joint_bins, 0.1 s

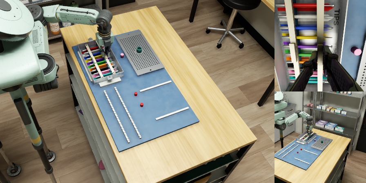R joints -85 103 74 121 -109 -98 51, 584 150 73, 0 1 -100, 100 0 0, 11. Torso joints 617. Base. Camera 186 -983 1289, 30 54 -79, 91 -41 6

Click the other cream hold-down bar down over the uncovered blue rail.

128 127 130 129 130 129 128 0 128 128 128 128
